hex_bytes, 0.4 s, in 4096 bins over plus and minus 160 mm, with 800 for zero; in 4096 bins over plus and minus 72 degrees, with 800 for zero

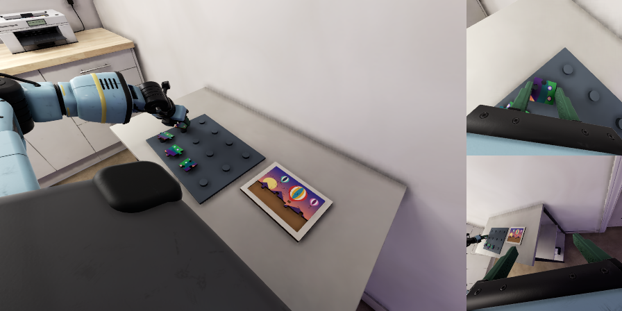R 444 146 -164, 10 63 77, 85 34 -39, 110. L -207 449 640, 14 81 58, 97 0 -23, 45. Base. Head 44 45. Camera 502, 0 71 71, 100 0 0

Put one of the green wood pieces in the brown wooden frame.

8008008008008008000007B396A6EB7557FE8EAABB800800800800800
